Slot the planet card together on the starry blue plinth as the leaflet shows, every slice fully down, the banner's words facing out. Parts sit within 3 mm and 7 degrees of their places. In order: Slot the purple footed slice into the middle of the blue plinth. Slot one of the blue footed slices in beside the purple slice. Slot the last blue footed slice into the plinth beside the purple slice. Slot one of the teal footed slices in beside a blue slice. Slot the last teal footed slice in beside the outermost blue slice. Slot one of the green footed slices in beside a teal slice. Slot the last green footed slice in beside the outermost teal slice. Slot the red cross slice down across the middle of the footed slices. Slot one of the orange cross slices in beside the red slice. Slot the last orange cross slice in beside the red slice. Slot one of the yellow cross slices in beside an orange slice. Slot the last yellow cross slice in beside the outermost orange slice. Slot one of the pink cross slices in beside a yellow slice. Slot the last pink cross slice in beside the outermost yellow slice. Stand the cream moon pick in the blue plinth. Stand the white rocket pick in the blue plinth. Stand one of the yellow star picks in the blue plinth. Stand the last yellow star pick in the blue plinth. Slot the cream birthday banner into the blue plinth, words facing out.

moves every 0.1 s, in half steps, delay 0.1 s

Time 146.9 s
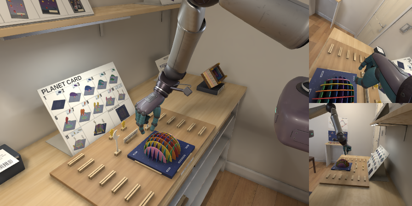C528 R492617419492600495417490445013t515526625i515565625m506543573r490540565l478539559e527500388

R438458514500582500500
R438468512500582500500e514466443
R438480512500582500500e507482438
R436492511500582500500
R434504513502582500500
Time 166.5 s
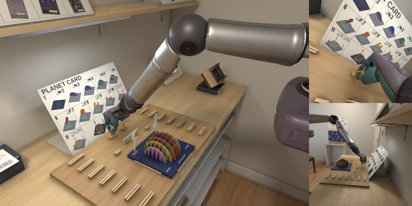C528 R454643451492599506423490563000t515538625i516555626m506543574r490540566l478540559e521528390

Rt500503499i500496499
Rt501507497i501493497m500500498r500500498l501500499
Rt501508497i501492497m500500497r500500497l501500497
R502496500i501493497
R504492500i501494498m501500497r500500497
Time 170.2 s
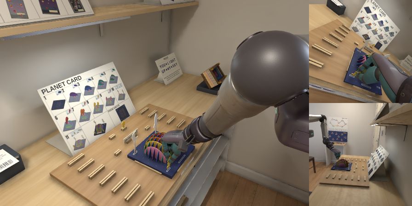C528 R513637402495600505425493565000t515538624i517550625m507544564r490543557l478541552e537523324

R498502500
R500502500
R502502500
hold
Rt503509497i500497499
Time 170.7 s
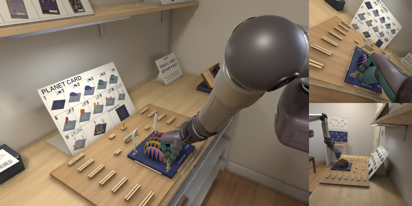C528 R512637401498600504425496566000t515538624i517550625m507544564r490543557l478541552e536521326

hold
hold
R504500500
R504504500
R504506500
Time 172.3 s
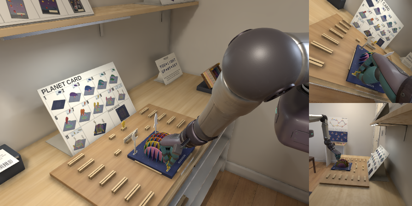C528 R513641401498600504425496566000t515539624i517551625m507544564r490543557l478541552e536525326

Rt500499500i500501500
R502496502t500497500i499503501
R502488500t500495500i499505501
R502476500t501488499i498518500m500499504r500500503l500499503e507482495
R504464500t500490500i498518501m500500506r500498506
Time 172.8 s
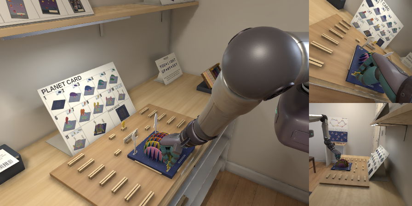C528 R513640402498600504425496567003t515532624i516557627m507544565r490543558l478541553e536523326

R502456502t500496500i499512500m500499504
R495448512i500501499m500500502r500500503l501498503
R483442526m500500502r500500502l501498503
R460438556i500497499m500501503r500500502
R441440586502498502500t500501500m500500502l501500502e464436593
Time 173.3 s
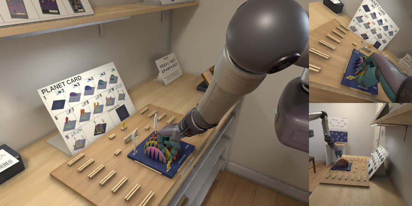C528 R511630404497600504425495566011t515528624i515566626m507544570r490541564l479538557e536515328

R420448612m500500502r500500502e457448616
R412460625502498504500m499500502e456464628
R408474631502498504500r500499501l500501501e459478636
R405484633502498504500m500500502e465490641
R405498633502498504500m500500501e471506642
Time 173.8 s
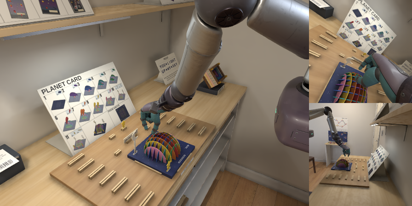C528 R493622428496600505425494565011t515529625i515565626m506544573r490541566l479539559e528504352

R405508633502498504500e477520642
R408522631502498504500e483536643
R410534627502498504500e489552644
R417546616502498504500
R429554599502498504500
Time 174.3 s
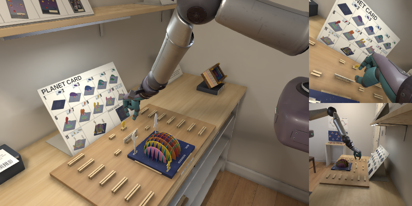C528 R473626456494600506424492564011t515529625i515565626m506544574r490540566l479539559e524508383

R450554569
R471548541
R488538517
R498526504
R500514500500500502500
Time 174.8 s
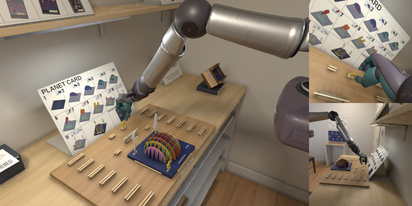C528 R464636468493600506423490563011t515529625i515565626m506544574r490540566l479539559e525520402

R502506498
hold
hold
hold
R502516500t500505500i501494500
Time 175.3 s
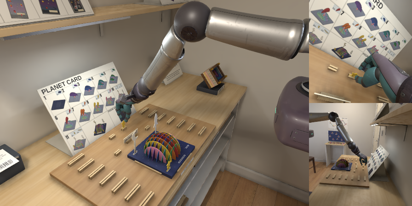C528 R464637468492599506423490563011t515529625i515565626m506544574r490540566l479539559e524522402

R502530500
R502532500t500505500i501494500
R502520500t500505500i500494500
Rt500505500i500494500
Rt500505500i501494500
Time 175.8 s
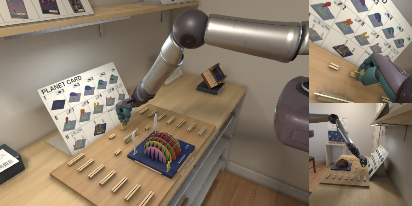C528 R464642468492600506423490563000t515536625i516556626m506544574r490540566l479539559e524527402

Rt500505500i501494500
Rt500505500
Rt500503499i500495499
Rt501507497i501492497m500500497r500501498l500500498
R504498500t501508496r500500497l501500497
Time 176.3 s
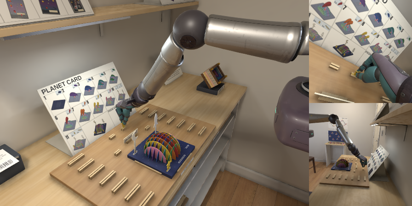C528 R464642468492600506423490563000t515539625i516552626m506544574r490540566l479539559e524527401

R504494500t501510497i502491497m500500497
R504486500m500500497r500500497l501501497
R502480500
R502472500t501508498i501491497m500500497r500500497l500500498
R504464500m500500497r500500497l500500498
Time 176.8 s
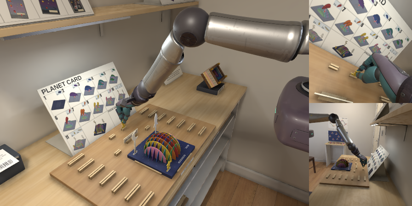C528 R464639468492599506423490563000t515540625i517552626m506544569r490540561l479540555e524524402

R506448499e505454492
R515430496m500500497r500501498l500501498e507436489
R532406485e511412475
R557390474e520386462
R587390461t501509497m500501499r500501499e522384440
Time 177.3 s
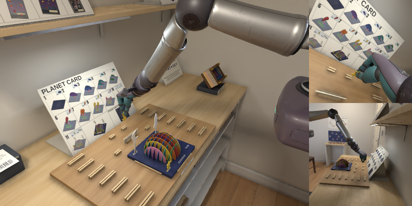C528 R468624466492599506423490563000t515539625i517552626m506544565r490541558l478541552e526510397

R610402449
R629428439
R642454435e517442419
R648482433e508472424
R648502431e499498432
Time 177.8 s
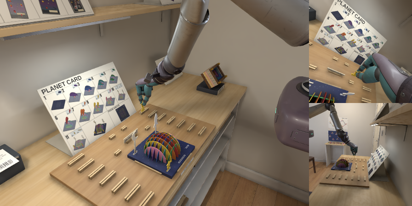C528 R494609454491599506423489563000t515540625i517552626m506545564r490542558l478541552e529493380

R648524433
R644540435
R639562438e471574475
R629576443e464600482
R608590451e463620492
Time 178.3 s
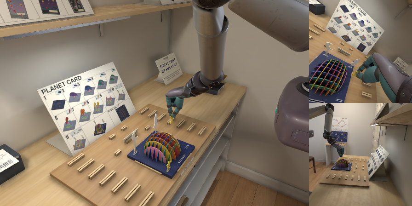C528 R520617441492599506423490564000t515540625i517552626m506545564r490542558l478541552e527499372

R584592463e470622503
R555582478
R531564489
R513544495
R506528499
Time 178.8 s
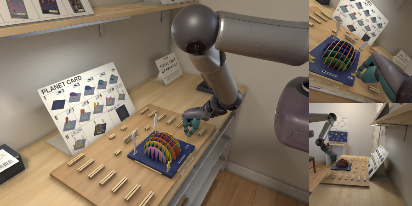C528 R534634434492599506423490563000t515540625i517552626m506545564r490542558l478541552e521521372

R502514500
R502506500
hold
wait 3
R502498500500504500500
R502500500498506498500
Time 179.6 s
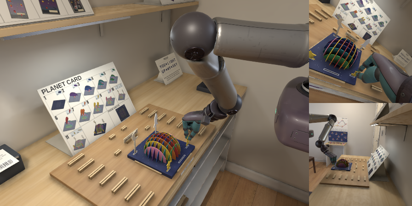C528 R534637434492599506423490563000t515540625i517552626m506545564r490542558l478541552e520525373

R502504500498506498500
R502508500
R502512502500502500500
R502514500
R502514500t502509497i501492497r500501499l500501500
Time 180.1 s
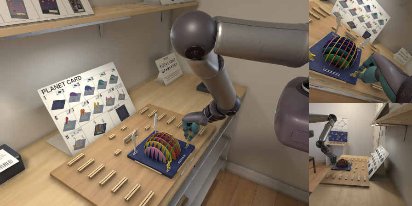C528 R534638434493600505425491566000t515540625i517552626m506545564r490542558l478541552e520525373

R502512500
R502508500
hold
hold
hold
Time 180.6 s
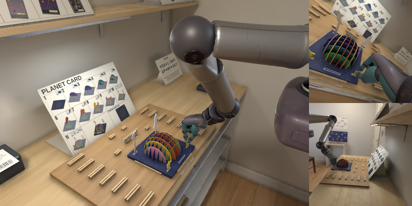C528 R534640434493600506425491566000t516540625i517552626m506545564r490543557l478542552e520527373

R504500500t502507498i501494498
Rt500502499i500498499
Rt500499500i500501500
R502496500t500497500i500503500
R502488500t500495500i499505500e501494492
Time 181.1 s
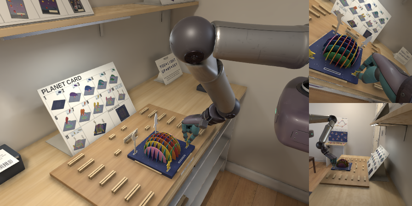C528 R534640434493600506425491566000t515539625i516553626m506545564r490543557l478542552e520527373

R502478500t500488499i498514499m500500502r500500503l500499502
R502466500t500491500i499510500m500497505r500500504l501497503
R500456502m500499504r500500504l500499503
R489446507t500499500i500501500r500497504
R472438513m500500502r500498504l500500502
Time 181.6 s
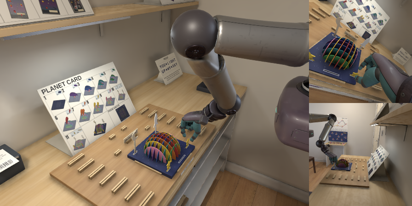C528 R534636434493600506425491566011t515529624i515565626m506543568r490542561l478539555e521523372

R439430524500498500500m500500502e519410490
R408426536m500500502r500500502e527402495
R379432545m500500502r500500502l500500502e529408507
R362444554500498502500m500500502e524426521
R353468557502498502500m500500502
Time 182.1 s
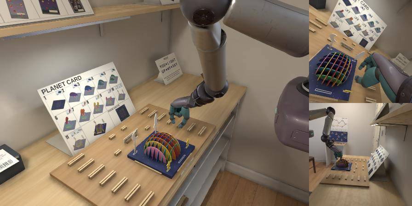C528 R517621440493600505425491565010t515529624i515565625m506543571r490540566l478539558e526501372

R349494558502496502500m500500502l501500501
R353528555m500500502
R366558550m500501502l501500501e478568552
R395586539502498502500
R425600526
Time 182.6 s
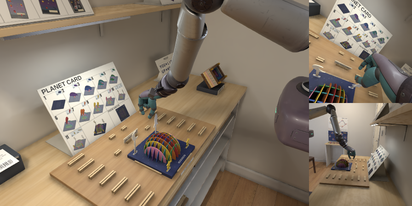C528 R486624452492600506424491564011t515529624i515565625m506543574r490540566l479539559e524508383

R458592516
R483574506
R498552502
R502534500
hold
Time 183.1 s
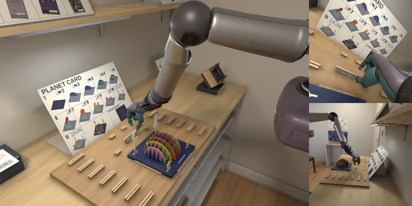C528 R478640455492599506423490563011t515529624i515565625m506544574r490540566l479539559e521523385

hold
R504500500
hold
hold
R502510500t500504500i500495500
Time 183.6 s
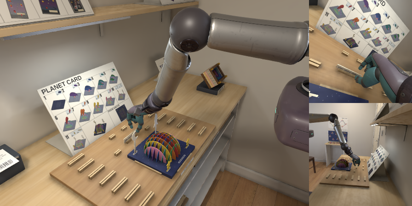C528 R478642455492599506423489563011t515529624i515565625m506544574r490540566l479539559e521524385

R502520500
R502522500i500495500
R504516500t500504500i501495500
Ri501495500
Rt500504500i501495500
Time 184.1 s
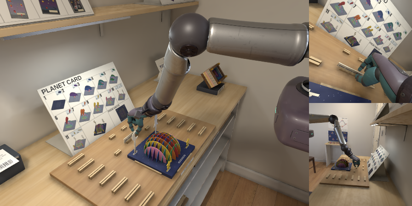C528 R478646455492599506423490563002t516534624i516559626m506544574r490540566l479539559e521528385

R502500500t499504500i500495500
Rt499504500i500495500
Rt499504500i500495499
Rt500504500
R502496502t501503499i501496499e500500498
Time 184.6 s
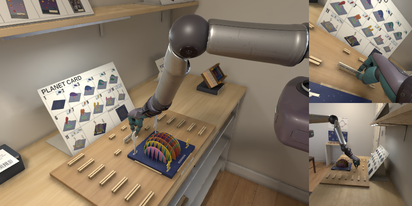C528 R478646455492599506423489563000t515538625i516552626m506544574r490540566l479539559e521528385

R502492502t501507497i501492497m500500497r500500497l500500498e500498500
R502486500e500492498
R504480500t501508497i502491497m500500497r500500497l500500497e502480502
R504472500t501508498i501493498m500500497r500500497e502474498
R506462499i501492498m500500497r500500497l501500498e504462500
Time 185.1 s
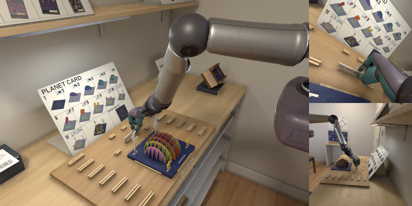C528 R478644455491599506423489563000t515539624i517552626m506544571r490540563l479539557e521525385

R515448492m500500497r500500497l501501498e505450490
R528432483498502500500e508434481
R558418466m500500497r500501497l500500498e512418461
R586410449
R612416431m500500497l500501498
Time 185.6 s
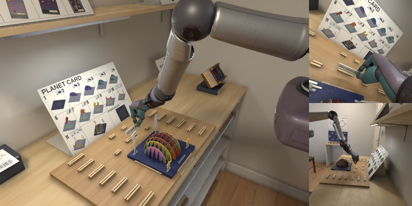C528 R484631452492599506424490564000t515539624i517551626m506544567r491541559l479540554e523511379

R627432421
R638458416m500501499r499501499l500501499e519460420
R642482415e512492423
R640514414e501532430
R633542420e490566439
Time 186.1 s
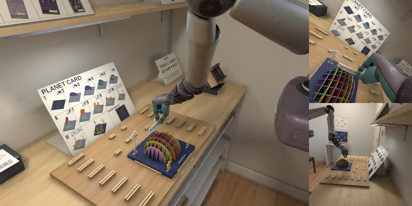C528 R510620435491599506424490564000t515539624i517551626m506545565r490542557l479541552e526504362

R614570432
R588584449
R556582468
R532568485
R515546496
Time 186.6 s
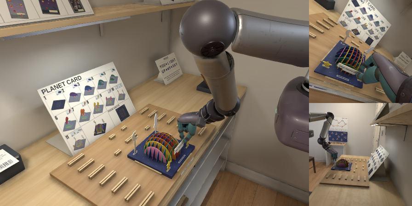C528 R530635422492599506424490564000t515539624i517551626m506545565r490542557l478541552e523523356

R506530499
hold
R502506500
R502502500
hold
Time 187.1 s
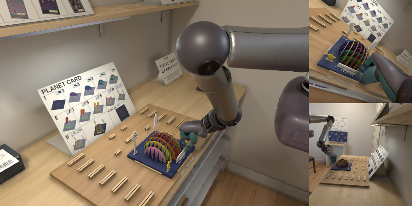C528 R531640422492599506424490564000t515539624i517551626m506545565r490542557l478541552e522527357

hold
hold
hold
R502502500500502504500e501510494
R502504500
R502510500
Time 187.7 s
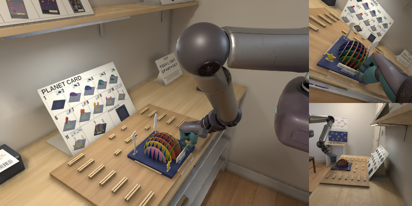C528 R530641422491599506424489565000t515539624i517551626m506545565r490542557l478541552e522529356

R502512500
R504512502
R502512502
R502512500
R502510500
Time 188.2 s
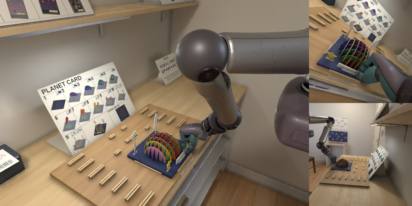C528 R530643422490599506424489565000t515539624i517551626m506545565r490542557l478541552e522531357

R504506500
hold
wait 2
R502500500t501504499i501497499
Rt499500500i500499500
Rt500498500i500502500
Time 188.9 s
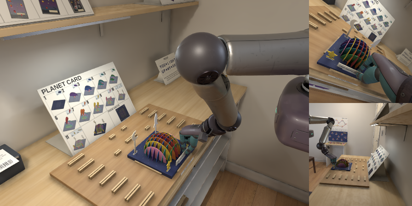C528 R531644422490599506424489565000t515539624i517552626m506545565r490542557l478541552e522532357

R504496498t500496500i499504500
R506488499t500490500i498513500m500499502r500500502l500500502
R506478499t501488499i498519499m500499505r500498503l500500503
R504466498t500494499i498515499m500499507r500499506l500499503
R502454500t500499500i499504499m500498504l500500503
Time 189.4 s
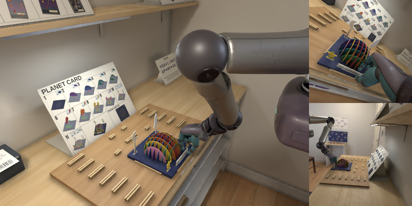C528 R531642421490599506425489565012t515528624i515565625m506544568r490541560l478541554e522531357

R504438500i500498500m500499503r500500504l501498503e507442495
R508422503m500500502l501498503e511430491
R518404504t500501500i500498500r500500502l501499503e515410494
R529390507m500501502e520398500
R545384511r500500501e525398515
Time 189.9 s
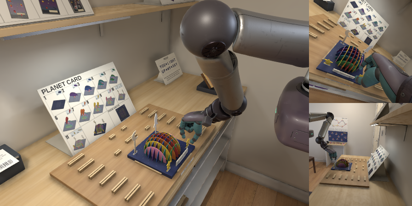C528 R533624422490599506424489565011t515528624i515565625m507543573r490540565l479539559e524514356

R559390512e524406521
R565410515e517428530
R563432513e513452534
R549456511e507474531
R535474508e502488522
